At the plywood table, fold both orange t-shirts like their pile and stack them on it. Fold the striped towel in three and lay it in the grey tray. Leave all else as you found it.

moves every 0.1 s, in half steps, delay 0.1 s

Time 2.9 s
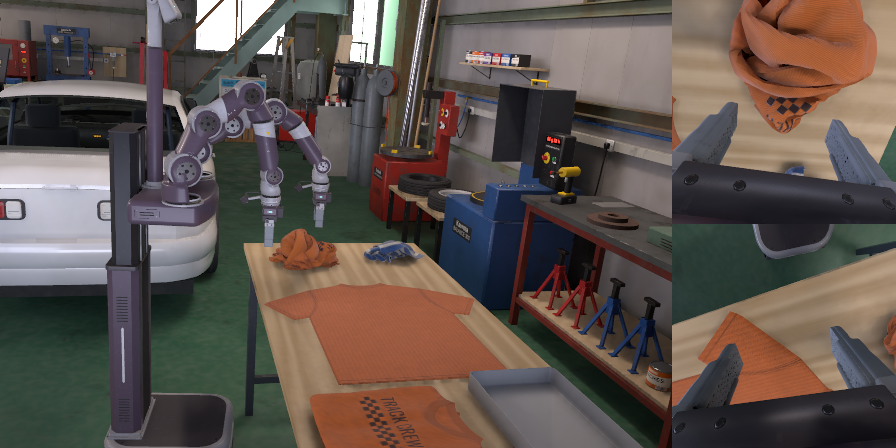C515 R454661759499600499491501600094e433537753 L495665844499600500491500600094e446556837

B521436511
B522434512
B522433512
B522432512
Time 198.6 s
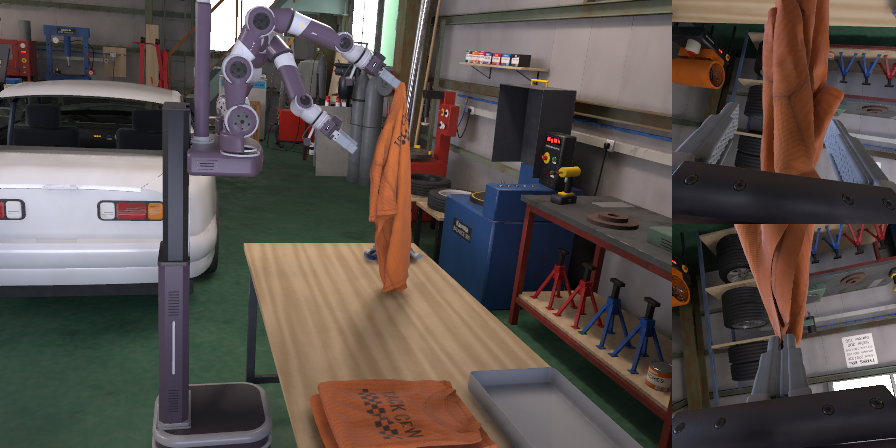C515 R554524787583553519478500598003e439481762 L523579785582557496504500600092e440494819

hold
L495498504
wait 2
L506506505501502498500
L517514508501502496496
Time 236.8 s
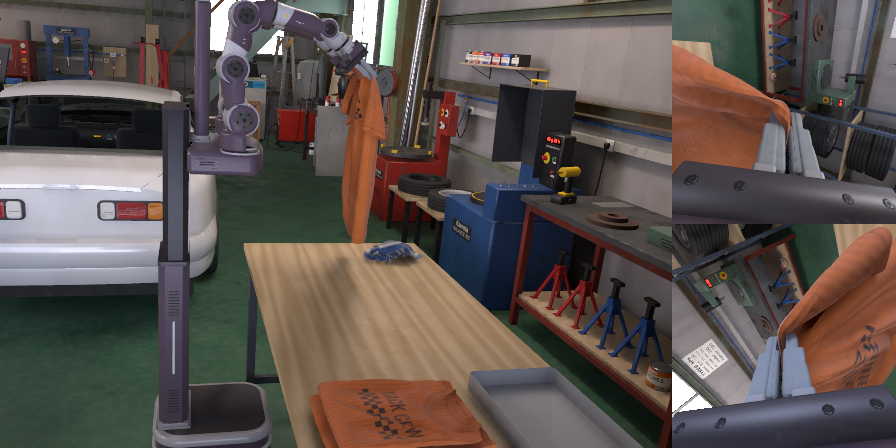C515 R534519799572563528433573507007e427477759 L528519894576560527563422495007e418478855

R481486541521502507500 L529484544518504499500
R481486543520502505500 L527486544518504499500
R481486543520504505500 L527486544520504498500
R481486543521504507500 L527484544520504498500
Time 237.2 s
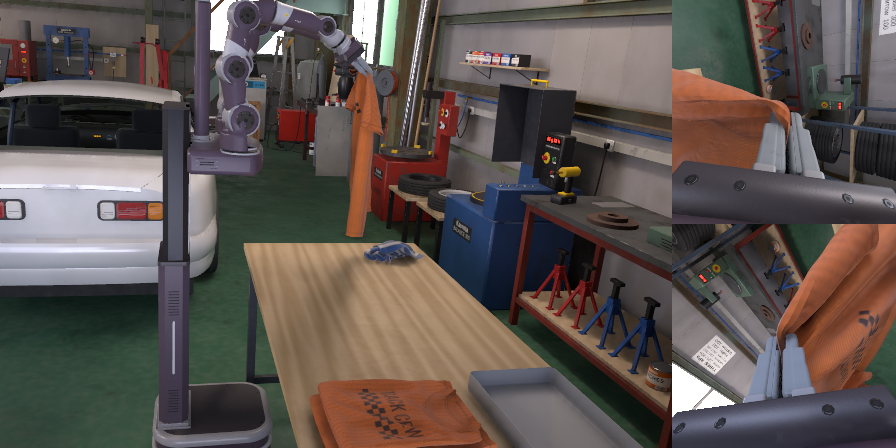C515 R530517808570562535430569520007e426477759 L536517904577555532562424482007e425480859

R481486543521502507500 L527484544520504498500
R481486541520502505500 L529484544520504498500
R481484541520502505500 L529484542518504499500
R481484541521502507500 L527484542518504499500
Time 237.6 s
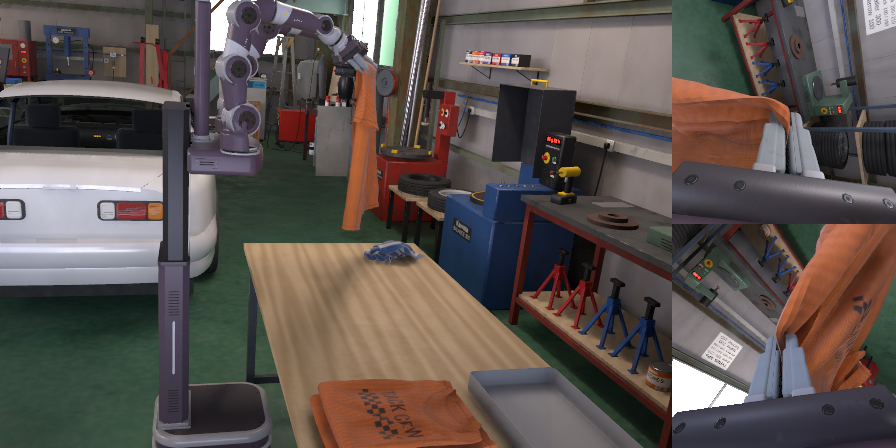C515 R527514818569559542428562531007e427477759 L543514914578550537561428468007e433482863

R481484541521502507500 L527484542520504498500
R481484541520502505500 L527484544520504498500
R481484541520504505500 L527484544520504496500
R481484541522504504500 L527484542520504496500
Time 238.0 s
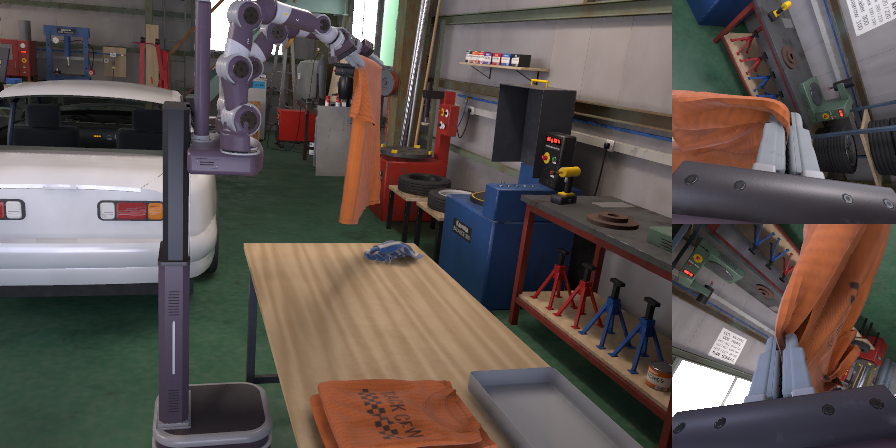C515 R524511826568556548427555540007e427477760 L549511922579545541560432458007e440486868

R480484539520502505500 L526484540518502499500
R484486530516502506500 L522488533515502500500
R487490520513500502500 L515490525512502499500
R490494509 L507494510
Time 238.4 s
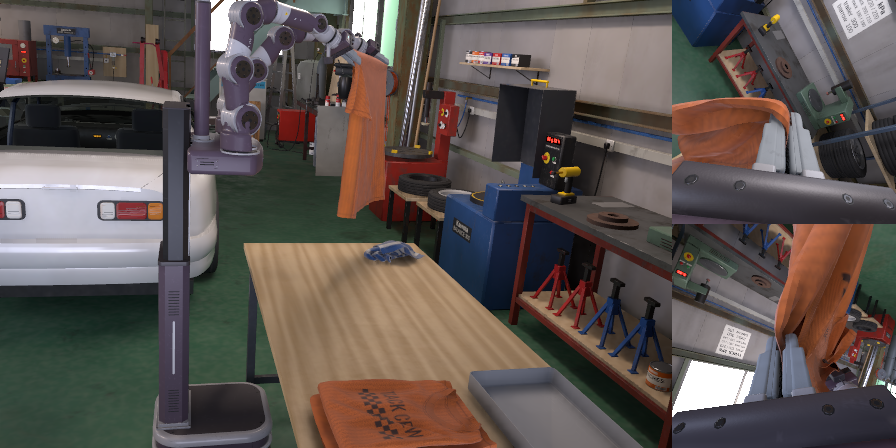C515 R521509836567551554426545550007e428477760 L555509932581539544558438447007e447491873

hold
L497496497
hold
hold
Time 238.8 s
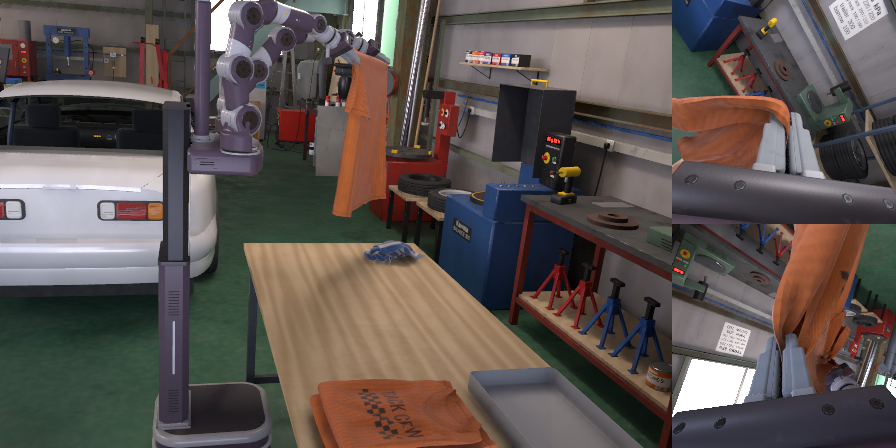C515 R520508837567550555426544550007e428477760 L556508932581538544558439446007e448492873

L498500501 B502497496
B505491487
B509483477
R506498484502500501500 L505498488502500499500 B512476468
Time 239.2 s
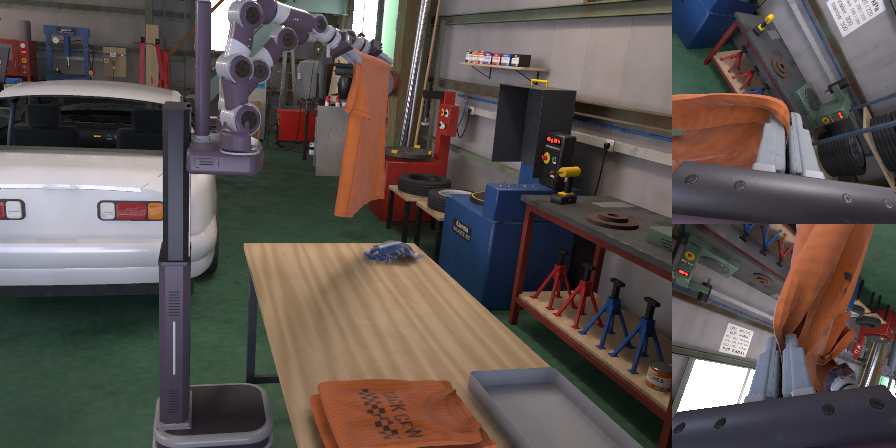C515 R522508833569550553427545552007e429477759 L560508928582538542556439445007e450492871

B515469459
R503498482 B518462451
L502498491 B521456443
B523452437
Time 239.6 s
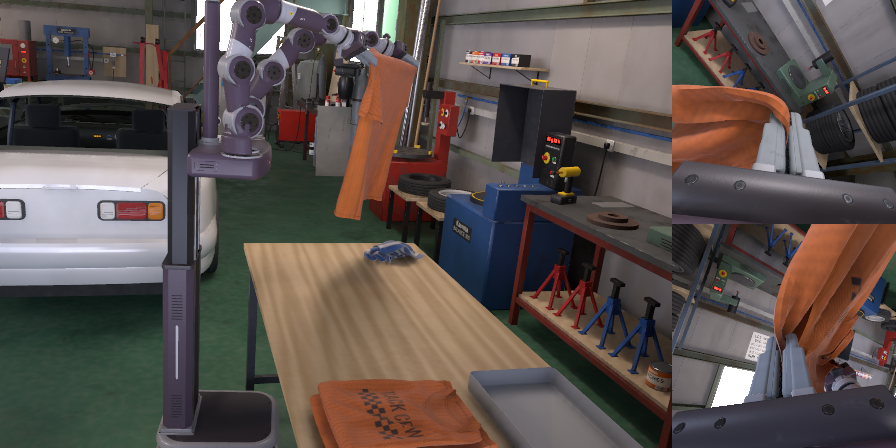C515 R534508808574550545433544560007e432477744 L582508897587538532549439438007e467492853

B524448431
B525445426
B527442423
B528440421
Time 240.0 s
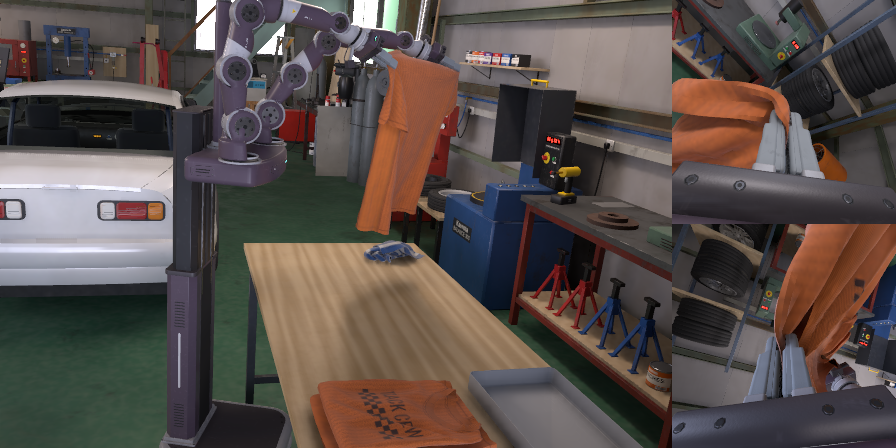C515 R548508753582550527449543574007e433477719 L616509829592538511534439428007e490492818

B527439421
B527440421
B527441422
B525444426
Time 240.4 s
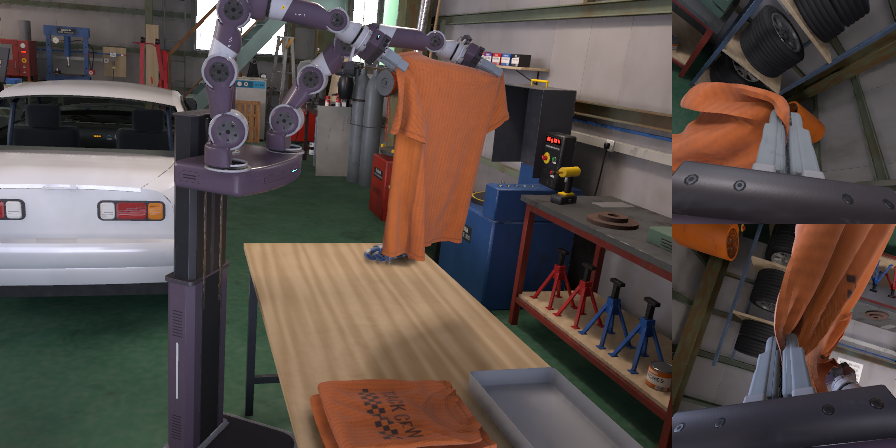C515 R548508694586550506469543585007e429477689 L633509751592538489515439422007e508491772

B524446430
B523450435
B521455441
B519462448
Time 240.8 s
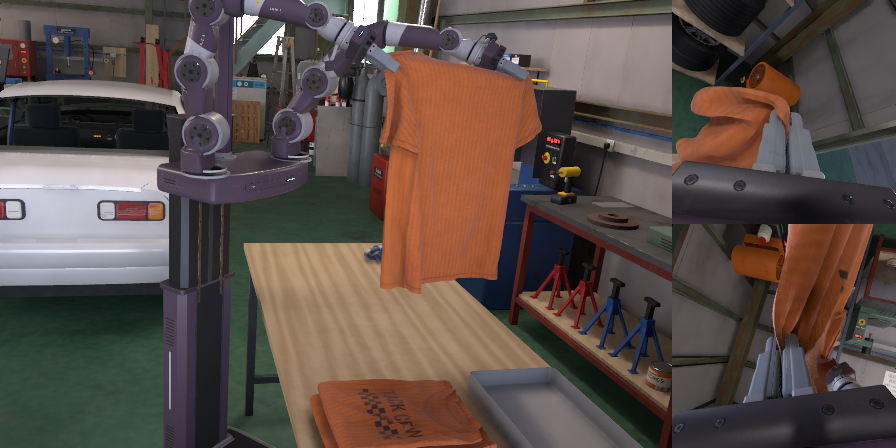C515 R538508651586550490485543589007e418477665 L632508691588538472501439421007e514491729

B516468456
B513474465
B509481474
B506488484
